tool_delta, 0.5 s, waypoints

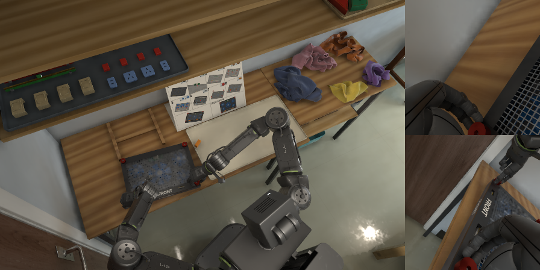R 28 1310 445, 0 100 0, -96 0 -26, 25, tips 13 20 104, 20 57 105, 5 57 106, -8 34 55, -18 32 50. L -268 1310 353, 0 100 0, 100 0 0, 24, tips 13 -21 104, 20 -57 106, 6 -57 106, -8 -34 55, -18 -33 50. Base. Camera 1362, 4 88 47, 100 -4 0

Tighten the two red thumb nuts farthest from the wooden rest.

R500500500499500581477t504529489i498484495m499485493r500500497l501500498 L499500500499500609479t501479493i498512496m500513495r500500497l500500498 B500500500
